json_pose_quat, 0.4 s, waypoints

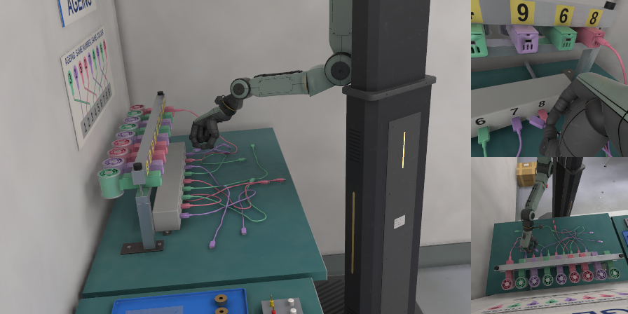R 412 335 65, -17 38 -91, 95 31 -5, 0, tips 22 47 128, 25 65 131, 8 54 76, -13 51 68. Base. Camera -1086 1090 713, 80 -47 -38, -53 -84 -7
{"arm": {"position": [0.412, 0.335, 0.065], "rotation": [0.184, -0.580, -0.787, -0.106], "gripper": 0.000, "thumb": [0.022, 0.047, 0.128], "index": [0.025, 0.065, 0.131], "middle": [0.008, 0.054, 0.076], "ring": [-0.013, 0.051, 0.068]}, "base": [0.000, 0.000, 0.000]}

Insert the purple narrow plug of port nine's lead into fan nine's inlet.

{"arm": {"position": [0.421, 0.344, 0.099], "rotation": [0.181, -0.694, -0.681, -0.150], "thumb": [0.023, 0.054, 0.125], "index": [0.026, 0.057, 0.126], "ring": [-0.013, 0.052, 0.068]}}
